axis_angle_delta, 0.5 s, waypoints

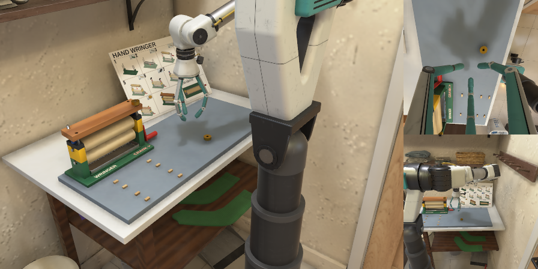R 476 -238 126, 0 0 -100, -92 40 0, 40, tips 0 -26 200, 23 13 199, -23 13 199. Base. Camera -306 624 706, 56 -67 -49, -77 -63 -3

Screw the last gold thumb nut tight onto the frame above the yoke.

position: -4.2 -5.0 -7.1; rotation: -0.01 0.00 1.00 17.9; gripper: 4.0; thumb: 0.0 0.0 0.0; index: -0.1 0.0 0.0; middle: 0.0 0.0 0.0
base: 0.0 0.0 0.0
